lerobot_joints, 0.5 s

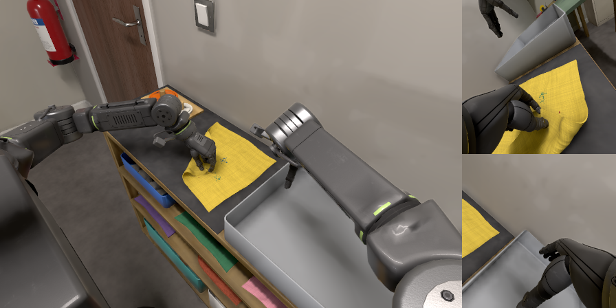R joints 117 38 -110 107 -106 68 -106, 557 -114 962, 0 0 -100, 100 0 0, 81, tips 13 -10 103, 18 89 104, 3 90 105, -11 90 102, -24 88 86. L joints 53 53 -56 108 80 -64 -16, 497 154 817, 1 0 -100, -47 88 -1, 3, tips 12 -32 106, 12 -57 106, 5 -37 62, -9 -33 55, -18 -33 50. Torso joints 602. Base. Camera 154 -286 1402, 52 50 -69, 71 -71 1
{"right_j1.pos": 116.9, "right_j2.pos": 37.5, "right_j3.pos": -109.6, "right_j4.pos": 106.7, "right_j5.pos": -106.2, "right_j6.pos": 68.1, "right_j7.pos": -106.3, "right_grip.pos": 100, "right_thumb_x.pos": 12.5, "right_thumb_y.pos": -10.3, "right_thumb_z.pos": 103.3, "right_index_x.pos": 17.8, "right_index_y.pos": 89.0, "right_index_z.pos": 104.3, "right_middle_x.pos": 3.3, "right_middle_y.pos": 89.6, "right_middle_z.pos": 105.3, "right_ring_x.pos": -10.6, "right_ring_y.pos": 89.9, "right_ring_z.pos": 102.2, "right_little_x.pos": -23.7, "right_little_y.pos": 87.8, "right_little_z.pos": 85.8, "left_j1.pos": 53.4, "left_j2.pos": 52.7, "left_j3.pos": -55.5, "left_j4.pos": 108.5, "left_j5.pos": 80.3, "left_j6.pos": -63.8, "left_j7.pos": -15.9, "left_grip.pos": 4, "left_thumb_x.pos": 12.3, "left_thumb_y.pos": -31.6, "left_thumb_z.pos": 105.8, "left_index_x.pos": 12.2, "left_index_y.pos": -57.4, "left_index_z.pos": 105.6, "left_middle_x.pos": 4.9, "left_middle_y.pos": -36.8, "left_middle_z.pos": 61.8, "left_ring_x.pos": -8.5, "left_ring_y.pos": -33.4, "left_ring_z.pos": 55.2, "left_little_x.pos": -17.6, "left_little_y.pos": -32.8, "left_little_z.pos": 49.7, "t1.pos": 601.9, "forward.pos": 0.0, "left.pos": 0.0, "turn_left.pos": 0.0}

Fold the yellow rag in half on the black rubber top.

{"right_j1.pos": 116.9, "right_j2.pos": 37.5, "right_j3.pos": -109.6, "right_j4.pos": 106.7, "right_j5.pos": -106.2, "right_j6.pos": 68.1, "right_j7.pos": -106.3, "right_grip.pos": 100, "right_thumb_x.pos": 12.5, "right_thumb_y.pos": -10.3, "right_thumb_z.pos": 103.3, "right_index_x.pos": 17.8, "right_index_y.pos": 89.0, "right_index_z.pos": 104.3, "right_middle_x.pos": 3.3, "right_middle_y.pos": 89.6, "right_middle_z.pos": 105.3, "right_ring_x.pos": -10.6, "right_ring_y.pos": 89.9, "right_ring_z.pos": 102.2, "right_little_x.pos": -23.7, "right_little_y.pos": 87.8, "right_little_z.pos": 85.8, "left_j1.pos": 53.2, "left_j2.pos": 52.7, "left_j3.pos": -55.6, "left_j4.pos": 108.4, "left_j5.pos": 80.2, "left_j6.pos": -63.5, "left_j7.pos": -16.0, "left_grip.pos": 0, "left_thumb_x.pos": 14.2, "left_thumb_y.pos": -53.0, "left_thumb_z.pos": 99.3, "left_index_x.pos": 15.2, "left_index_y.pos": -39.8, "left_index_z.pos": 100.8, "left_middle_x.pos": 4.9, "left_middle_y.pos": -36.8, "left_middle_z.pos": 59.3, "left_ring_x.pos": -8.5, "left_ring_y.pos": -33.9, "left_ring_z.pos": 52.7, "left_little_x.pos": -17.6, "left_little_y.pos": -32.8, "left_little_z.pos": 47.7, "t1.pos": 601.8, "forward.pos": 0.1, "left.pos": -0.1, "turn_left.pos": 0.0}
